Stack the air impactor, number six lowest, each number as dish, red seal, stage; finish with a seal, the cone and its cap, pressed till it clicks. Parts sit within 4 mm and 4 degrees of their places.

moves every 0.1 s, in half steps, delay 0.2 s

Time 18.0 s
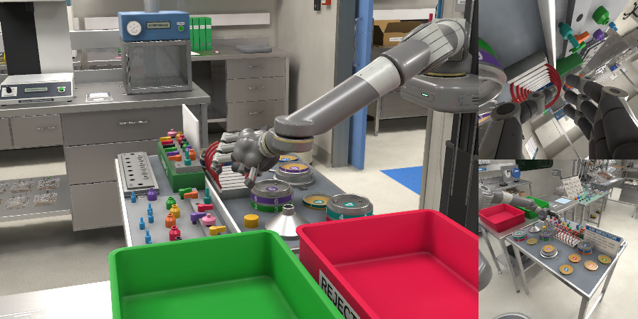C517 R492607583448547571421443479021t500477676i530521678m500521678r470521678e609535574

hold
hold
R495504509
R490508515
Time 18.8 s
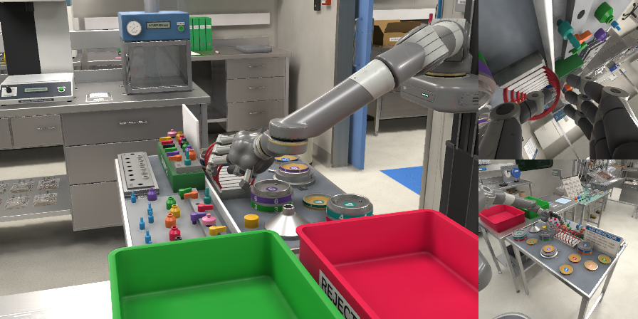C517 R489610587447547571421443479022t500477676i530522678m500521678r470522678e607536575

R493506509t500505500i500496500m500495500r500495500
R496504505t500505500i500496500m500495500r500495500
Rt500505500i500496500m500495500r500495500
Rt500505500i500496500m500495500r500495500
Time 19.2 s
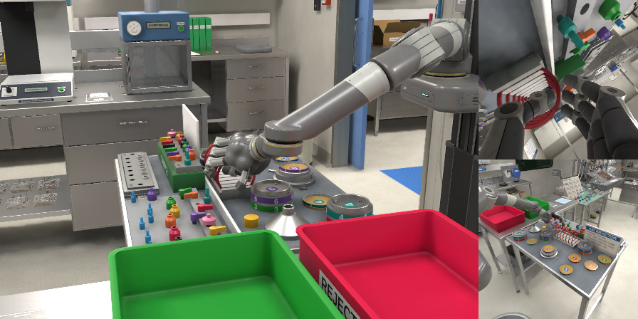C517 R487612589447547571421443479010t500482676i530517678m500516678r470516678e605537577

R500498500t500505500i500496500m500499500r500495500
Rt500501500i500496500m500501500r500495500
Rt500499499i500495500r500496500
Ri500495500
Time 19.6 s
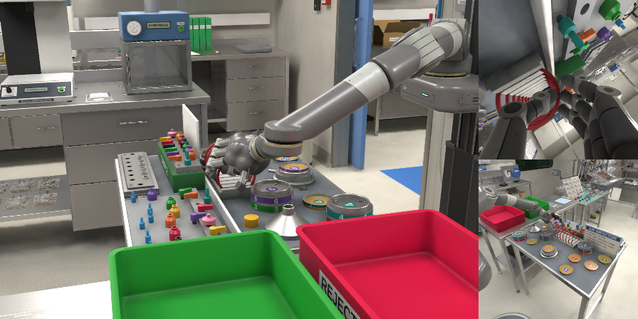C517 R487612590447547571421443479003t500487676i530512678m500513679r470510678e605537577

R500498500t500504499i500500499m500497499
R500490500t500508498i500500499m500496499r500498499
R502476501t500511496i500499498m500494498r500497498
R502456501497500500500i500498499m500493497
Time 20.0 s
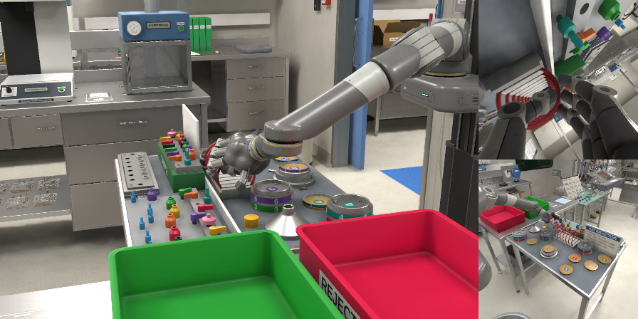C517 R487611590447547571421443479003t500487676i530508677m500514678r470507678e605537577

R503440502496500499500t500507497m500492497r500498499
R512436507485498496500m500491497
R523444513472496493500
R534460519466496491500
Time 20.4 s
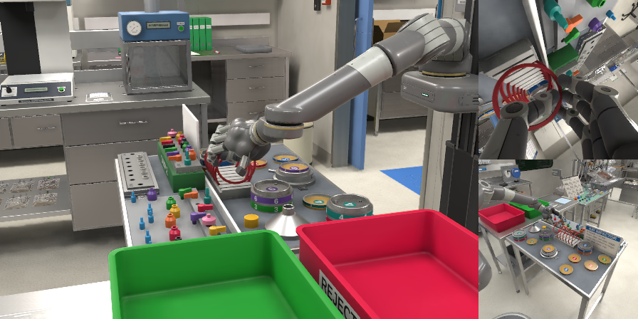C517 R487601590447549569421443480000t500491674i530507676m500515679r470504676e607530576

R540478527466496491500
R542492528465496493500
R542498531463496492500
R540504534465494490500
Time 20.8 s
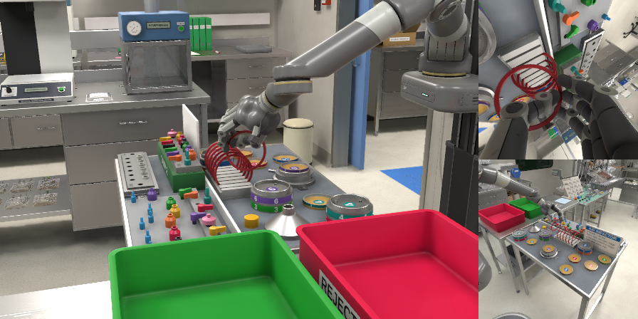C517 R495594594449568553418444492000t500491674i530507676m500515679r470504676e614504578

R538506535465494490500
R538510535465496490500
R538510535466496491500
R536512536465494490500
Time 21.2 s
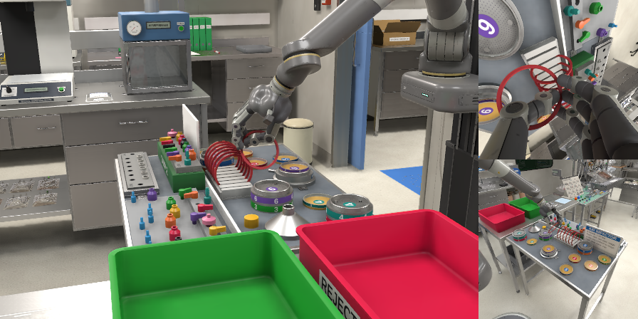C517 R504596601452582530414449502000t500491674i530507676m500515679r470504676e616482590

R533512536465494490500
R525510533471496492500e468452602
R523510526475496493500e471466589
R522510520478496493500
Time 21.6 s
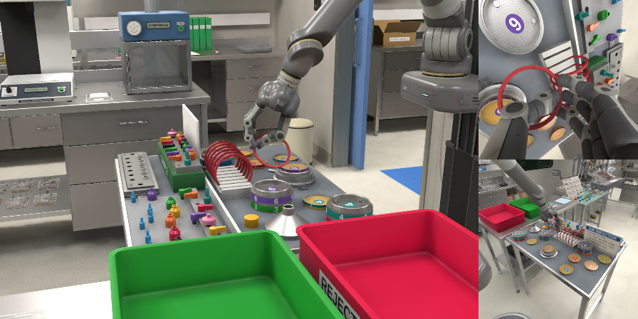C517 R511599608457590507411456511000t500491674i530507676m500514679r470504676e609466612

R518508522479498494500
R513508523481498495500t500505498m500490496
R512508517484498495500
R513508516484498495500
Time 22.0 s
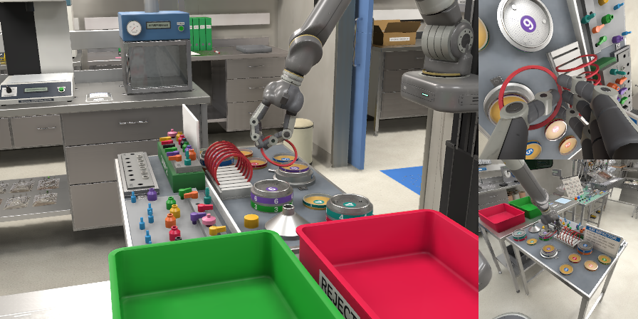C517 R516601612460591492409462516000t500491674i530507676m500514679r470504676e603460630

R512506517484498495500
R512508520485496496500
R514508518485496496500e482508585
R513510516484498495500e483512586
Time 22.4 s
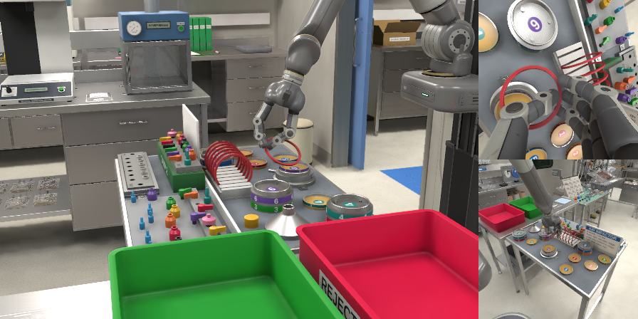C517 R518602616463591481408466518000t500491675i530507676m500514679r470504676e598459648

R512510517482498496500e484516589
R512510520482498496500e484520594
R514510521481496495500
R517512521481496495500
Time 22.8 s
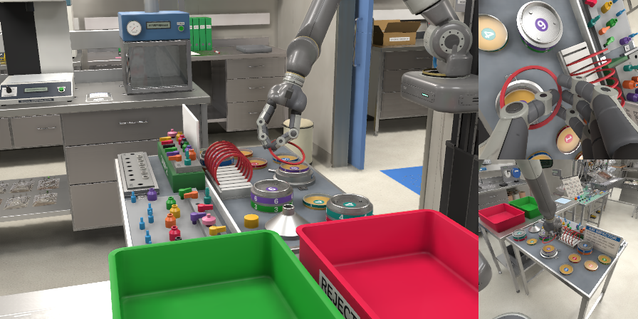C517 R521604619466589470406471520000t500491675i530507676m500514679r470504676e595461665

R515512522481496495500
R517518526478496495500
R519524530477498494500
R516524528482498496500
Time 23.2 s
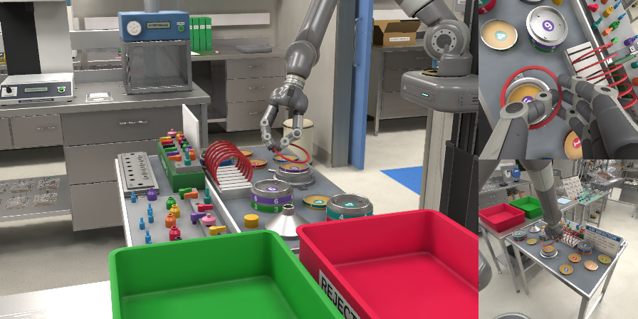C517 R525607624470585457405477521000t500491675i530507676m500514679r470504676e592467687

R510522516491498498500
R506516505496500499500t500502500i500501501r500501501
Rt500500501i500502501m500493497r500503501
Rr500502501
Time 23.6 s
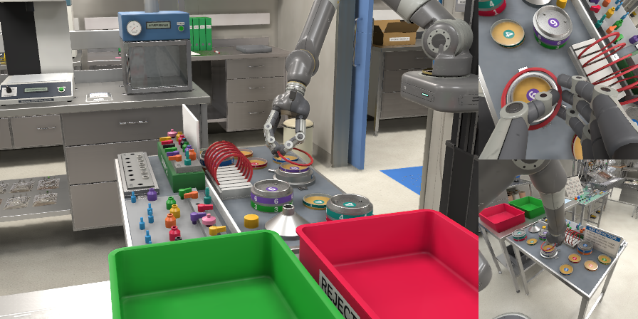C517 R528611628473581448404482522000t500491675i530507676m500514679r470504676e592478706

Rt500502499
Rm500494498
hold
R500500500498498499500
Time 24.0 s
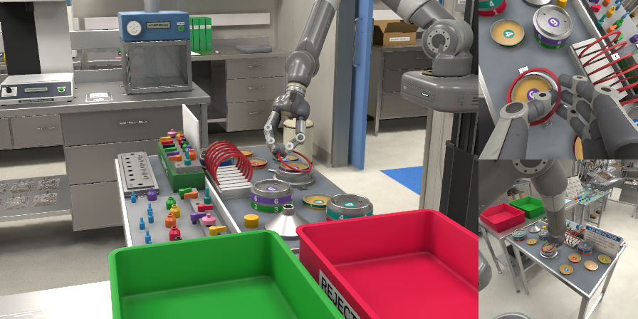C517 R528612628473581448404482522002t500489676i530508677m500513678r470506677e592479708

R499504502492496494500
R498510503486496489500e491526518
R498514506484496488500e490532520
R498516503486498489500e488534521
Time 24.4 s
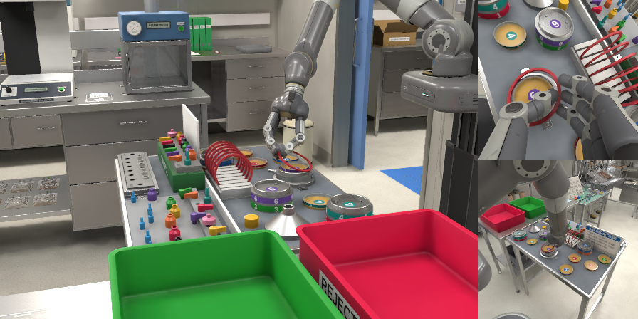C517 R528612628476580444403486521002t500489676i530508677m500513678r470506677e592481709

R499518502491498493500e489530517
R500516500495498496500e490522510
R500514500e493514505
R500510500t500502499m500496499e496508502
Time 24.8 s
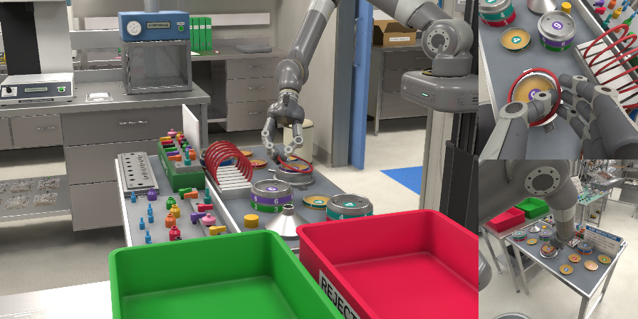C517 R528616629483576437402495520002t500489676i530508677m500513678r470506677e589487713

R497504500t500501500m500499500e497506500
R496502502t500499500i500501500m500501500r500502500
Rt500497500i500503500m500502499r500503500
Rt500496500i500504500m500504499r500505500
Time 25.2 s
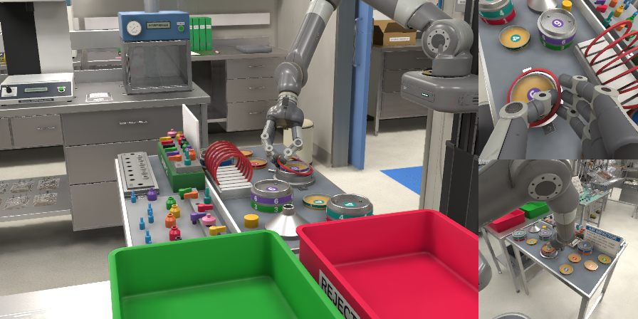C517 R527618629483576437402495520003t500488676i530508677m500514679r470506677e588490713

Rt500493500i500507501m500506500r500509501
Rt500490500i500510501m500508500r500512501
Rm500504500r500510501
hold
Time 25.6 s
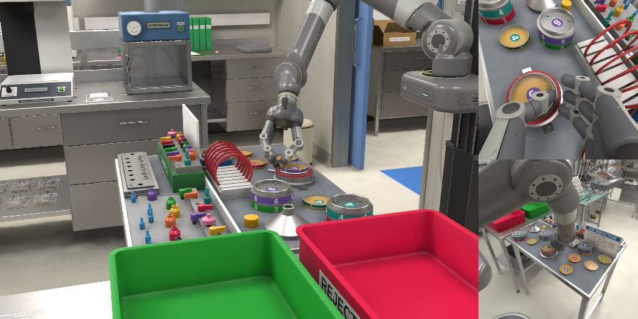C517 R527618629483576437402495520013t500483676i530514677m500519678r470513678e588490713

Ri500503500r500503500
R500496500
R500486500
R501470496501500498500
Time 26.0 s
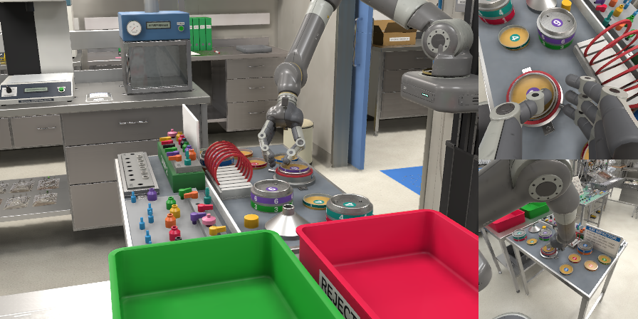C517 R527618629483576437402495520022t500476676i530521678m500522678r470521678e588490713

R500452484506500499500
R497446465512498497500t500494500i500507500m500506500r500507500
R496452443521496493500t500485500i500515500m500514500r500515500e496426392
R492460430526496493500t500478500i500521500m500520500r500520500e492432374
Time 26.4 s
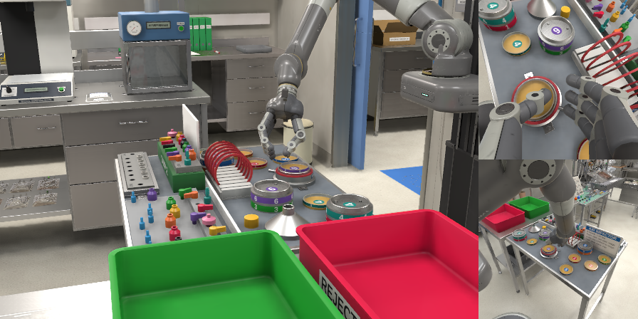C517 R527610627483578439402495520023t500476676i530522678m500522678r470522678e590483709

R491468424528496494500t500474500i500523501m500523501r500526500e493446370
R490476426528496494500t500472500i500527500m500527500r500527500e494462375
R488484427528496494500t500472500i500528500m500529500r500528500e492478384
R487490426528496494500t500479499m500521499r500520499e489492392
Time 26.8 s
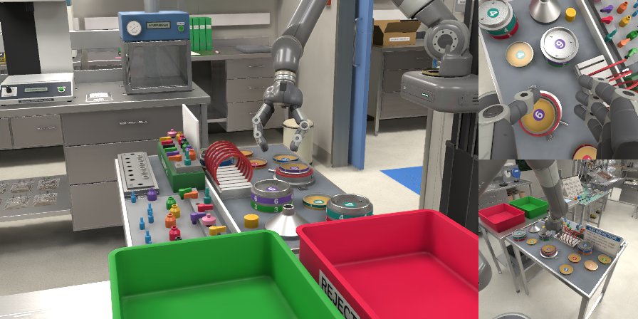C517 R526602612489588454401496516069t500453677i530546679m500545679r470546679e589469684

R487496423528496494500t500487499i500511499r500511499e484506398
R486504418529496495500e478522401
R482518410533496493500e465544399
R479534410536496493500e456564394
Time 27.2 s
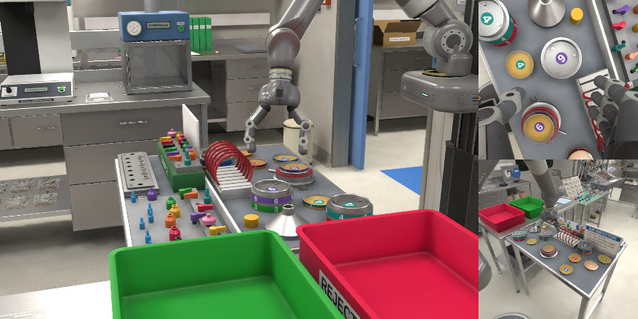C517 R523601596495596473401498512117t500429676i530569678m500569678r470570678e587468661

R480550428532496495500e463570395
R486554450524496496500
R494544475511498499500
R498528493504500501500
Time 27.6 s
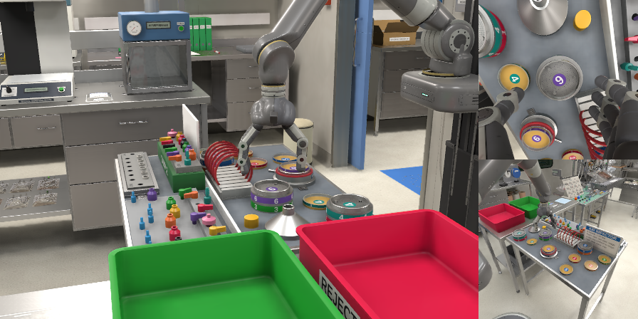C517 R519609579500600497400500509119t500428676i530570678m500570678r470570678e579480639

R500512503
hold
hold
hold
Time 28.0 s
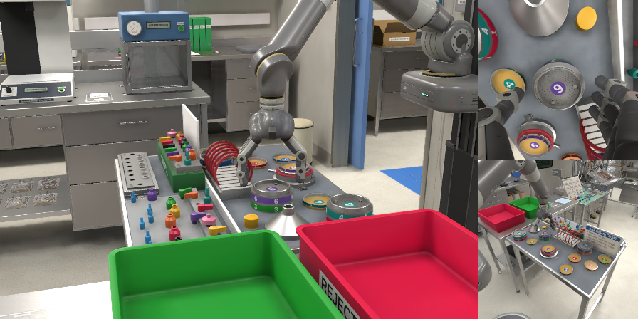C517 R519614578500600501400500509119t500428676i530570678m500570678r470570678e577486631

R499512502
R499524502
R499530502
R500530500t500505500i500496500m500496500r500495500
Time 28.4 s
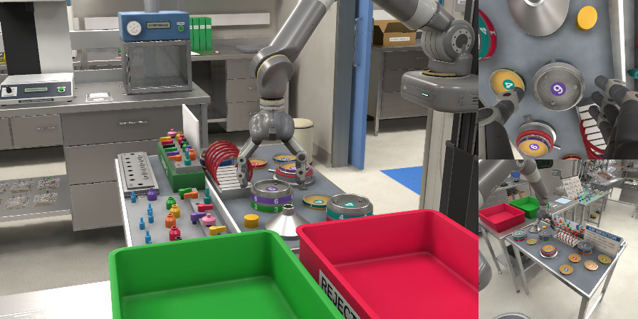C517 R519616578500600501400500509119t500428676i530570678m500570678r470570678e577487631

R502526501t500513500i500488500m500488500r500488500
R500522500i500488500m500488500r500487500
R499514502i500495500m500490500r500495500
R499510502t500494500i500495500m500501500r500495500
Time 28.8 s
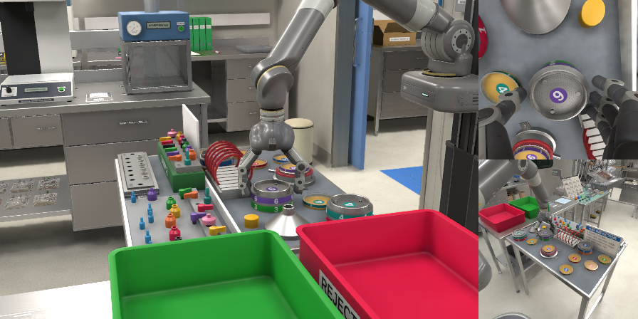C517 R519622578500600501400500509106t500434676i530563678m500564678r470562678e575490630

Rt500503501m500494501r500496500
Rt500515501i500491500m500489501r500491500
Rt500525500i500488500m500485500r500488500
hold
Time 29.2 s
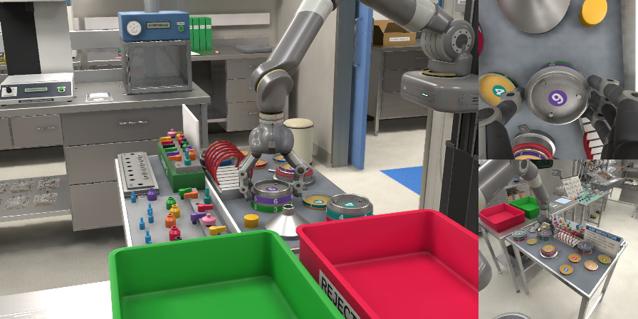C517 R519623578500600501400500509106t500434676i530557678m500563678r470556678e574492630

Rt500526498i500486499m500480499r500485499
Rt500525498i500487499r500486499
R500498500t500521499i500489500m500483500r500488500
R500488500t500519500i500491500m500484500r500490500
R502478501t500517500i500492500m500486500r500491500
R503462502t500516500i500493500m500487500r500492500
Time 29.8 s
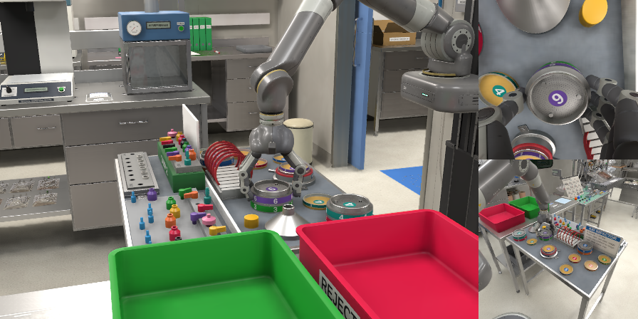C517 R519623578500600501400500509103t500436676i530554678m500562678r470554678e574492630

R508452509t500515500i500494500r500493500
R521450529t500514500m500488500
R533456552
R544466570498500499500
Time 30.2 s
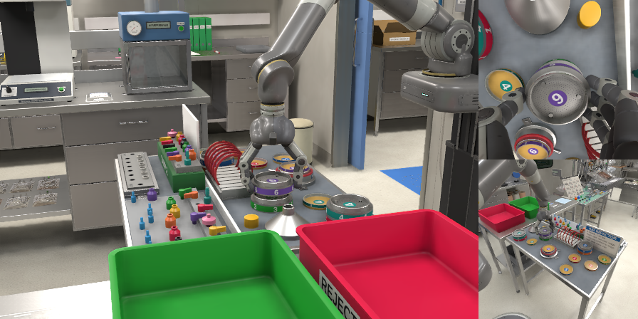C517 R519616579500600501400500509103t500435676i530554678m500562678r470554678e577487632

R548476584t500513500
R545486591
R540494595i500495499m500489500r500494499e525462558
R535502598
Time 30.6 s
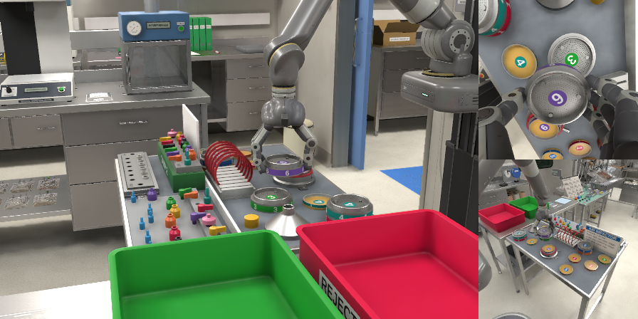C517 R528609593500600500400500509104t500435676i530554678m500562678r470554678e583474641

R531508596
R524516583500500500500t500513501i500496500r500495500
R516520564
R507522539t500512500m500490500
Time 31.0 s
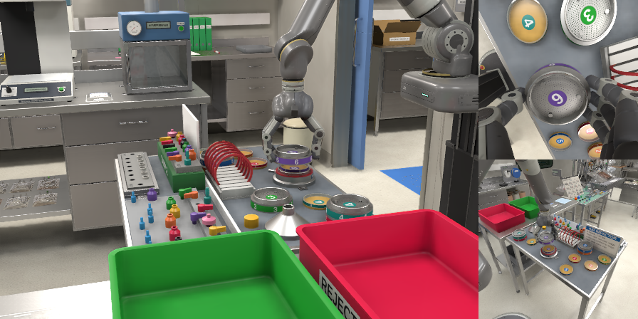C517 R536609614500600500400500509104t500435676i530554678m500561678r470554678e589466653

R502518520
R501510506
hold
R500498500
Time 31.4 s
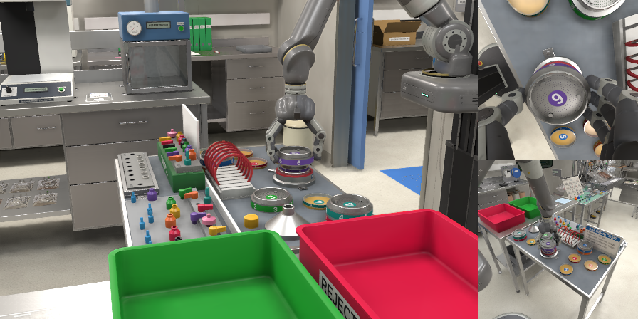C517 R538614624500600499400500509104t500435676i530554678m500561678r470554678e588466657

hold
R500500500
R500508500
R497518500
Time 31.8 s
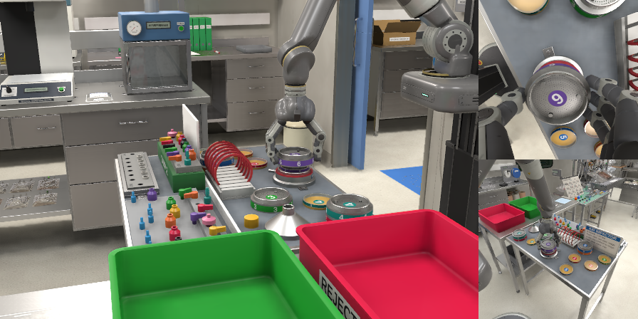C517 R538614624500600500400500509104t500435675i530554678m500561678r470554678e588467657

R497522500
R500524500t500509501i500497500m500492500r500496500
R502518501t500503500i500499500m500497500r500499500
R500510500t500499500i500501500m500501500r500501500
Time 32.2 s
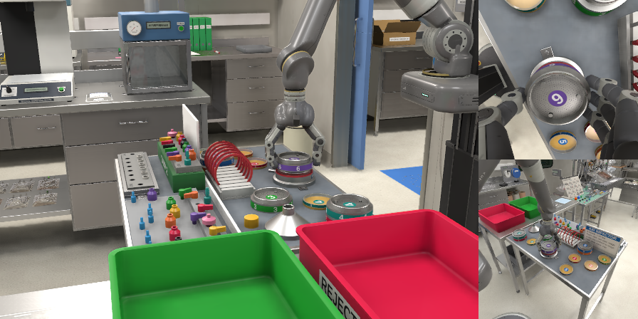C517 R537619624500600500400500509104t500435675i530554678m500561678r470554678e586469656

R500504500t500498500i500502500m500502500r500502500
Rt500497500i500504500m500503500r500504500
Rt500496500i500505500m500504500r500505500
Rt500491500i500514500m500510500r500514500
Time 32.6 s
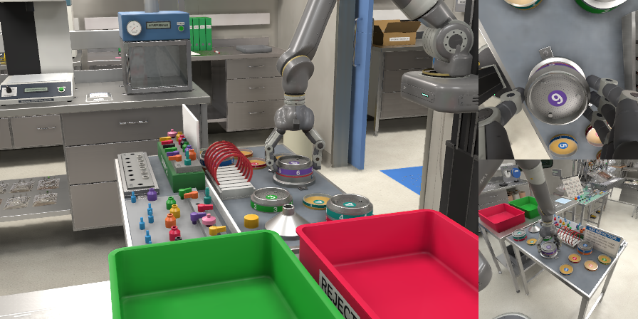C517 R537621624500600500400500509108t500432675i530555678m500563678r470555678e584470656

Rt500495500m500506500
Rt500498500m500502500
Rt500501500m500499500
Rt500501500
